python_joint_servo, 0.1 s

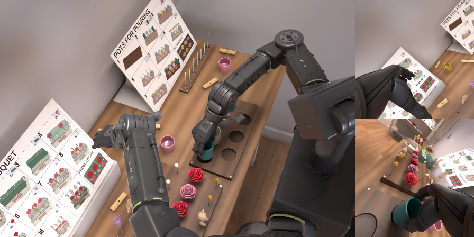R joints 76 64 -86 132 80 -52 -2, 385 -121 883, 0 -2 -100, 34 94 -2, 45, tips 13 9 105, 20 66 105, 5 67 106, -9 36 47, -19 36 42. L joints 140 36 -120 101 100 -61 52, 541 118 1132, 0 0 -100, -99 17 0, 81, tips 13 10 103, 18 -89 104, 3 -90 105, -11 -90 102, -24 -88 86. Torso joints 657. Base. Camera 148 532 1993, 27 -53 -81, -91 -41 -4
right.servo_j([1.329, 1.111, -1.508, 2.309, 1.391, -0.904, -0.030])
right.gripper.move(0.045)
right.move_thumb(0.013, 0.009, 0.105)
right.move_index(0.020, 0.066, 0.105)
right.move_middle(0.005, 0.067, 0.106)
right.move_ring(-0.009, 0.036, 0.047)
right.move_little(-0.019, 0.036, 0.042)
left.servo_j([2.435, 0.621, -2.092, 1.760, 1.744, -1.071, 0.903])
left.gripper.move(0.081)
left.move_thumb(0.013, 0.010, 0.103)
left.move_index(0.018, -0.089, 0.104)
left.move_middle(0.003, -0.090, 0.105)
left.move_ring(-0.011, -0.090, 0.102)
left.move_little(-0.024, -0.088, 0.086)
torso.move(0.657)
base.move(0.000, 0.000, 0.000)

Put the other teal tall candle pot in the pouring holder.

right.servo_j([1.318, 1.112, -1.514, 2.307, 1.375, -0.895, -0.031])
right.gripper.move(0.030)
right.move_thumb(0.014, 0.023, 0.103)
right.move_index(0.019, 0.060, 0.104)
right.move_middle(0.005, 0.059, 0.104)
right.move_ring(-0.009, 0.035, 0.048)
right.move_little(-0.018, 0.035, 0.043)
